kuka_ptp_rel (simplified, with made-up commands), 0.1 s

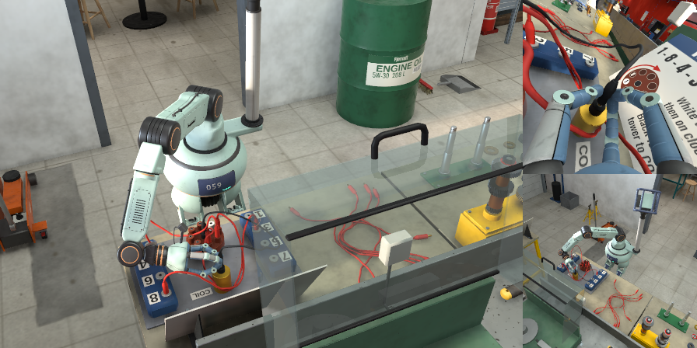R joints 38 63 71 72 95 -54, 539 -149 128, 33 92 -21, 94 -34 0, 9, tips 0 -19 146, 8 7 143, -4 7 143. Torso joints 282. Base. Camera 1617 -423 1280, -74 29 -60, 38 92 -3

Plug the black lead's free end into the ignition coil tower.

PTP_REL {A1 0.01, A2 -0.82, A3 0.60, A4 0.01, A5 0.07, A6 0.17}
GRIP(0.0)
